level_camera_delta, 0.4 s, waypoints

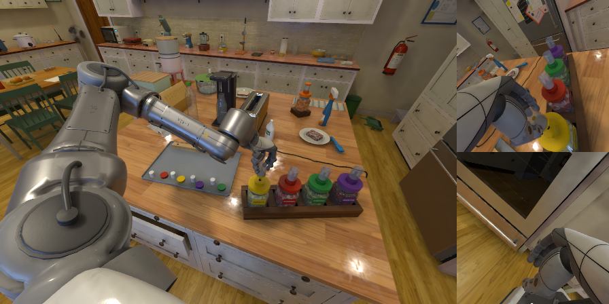R 219 1131 -328, 0 100 0, -23 0 -97, 30, tips 15 28 134, 25 74 135, 6 74 135, -11 74 131. L 121 454 449, 0 100 0, -83 0 -55, 24, tips 15 -30 134, 26 -70 135, 6 -70 135, -11 -46 60. Base. Head 35 40. Camera 1603, 0 65 76, 100 0 0

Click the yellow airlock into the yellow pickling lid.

R500500500500500500499t499500500i500500500m500500500 L500511499500500500486t503467488i497517494m500517493r500502502 B500500501
